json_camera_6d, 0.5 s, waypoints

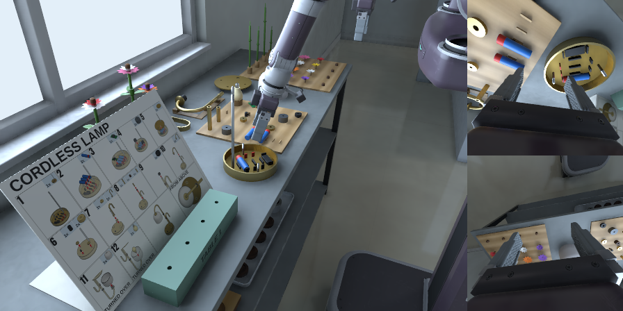R 460 -441 1343, 0 84 55, -42 50 -76, 94. L 71 -78 1110, -27 80 54, -8 54 -84, 79. Base. Camera 1421, 0 -84 -55
{"right": {"position": [0.460, -0.441, 1.343], "rotation": [0.908, 0.227, -0.351, -0.418, 0.496, -0.761], "gripper": 0.094}, "left": {"position": [0.071, -0.078, 1.110], "rotation": [0.958, 0.274, 0.080, -0.083, 0.536, -0.840], "gripper": 0.079}, "base": [0.000, 0.000, 0.000]}

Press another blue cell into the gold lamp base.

{"right": {"position": [0.459, -0.441, 1.344], "rotation": [0.908, 0.228, -0.351, -0.418, 0.496, -0.761], "gripper": 0.094}, "left": {"position": [0.102, -0.097, 1.171], "rotation": [0.878, 0.442, -0.184, -0.409, 0.492, -0.769], "gripper": 0.079}, "base": [0.000, 0.000, 0.000]}
